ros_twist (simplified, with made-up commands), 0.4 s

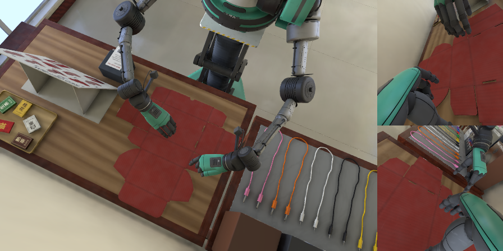R 563 -83 107, -1 0 -100, 17 99 0, 86, tips 15 -4 125, 21 97 125, 4 97 125, -12 97 122, -28 96 106. L 643 134 84, 5 -11 -99, -43 90 -12, 64, tips 15 7 124, 16 -99 125, 6 -44 74, -10 -40 66, -21 -39 60. Base. Camera 822 120 975, -32 -11 -94, -42 91 3

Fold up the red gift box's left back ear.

right_twist: {linear: {x: 0.004, y: 0.008, z: -0.160}, angular: {x: 0.00, y: 0.00, z: 0.00}}
right_gripper: {position: 0.085}
right_thumb: {thumb_x: 0.000, thumb_y: 0.000, thumb_z: 0.000}
right_index: {index_x: 0.000, index_y: 0.000, index_z: 0.000}
right_middle: {middle_x: 0.000, middle_y: 0.000, middle_z: 0.000}
right_ring: {ring_x: 0.000, ring_y: 0.000, ring_z: 0.000}
right_little: {little_x: 0.000, little_y: 0.000, little_z: 0.000}
left_twist: {linear: {x: 0.000, y: -0.004, z: -0.146}, angular: {x: 0.04, y: 0.00, z: 0.00}}
left_gripper: {position: 0.036}
left_thumb: {thumb_x: 0.001, thumb_y: -0.035, thumb_z: -0.032}
left_index: {index_x: 0.000, index_y: 0.042, index_z: -0.043}
left_middle: {middle_x: 0.000, middle_y: 0.000, middle_z: 0.000}
left_ring: {ring_x: 0.000, ring_y: 0.000, ring_z: 0.000}
left_little: {little_x: 0.000, little_y: 0.000, little_z: 0.000}
cmd_vel: {linear: {x: 0.000, y: 0.000}, angular: {z: 0.000}}
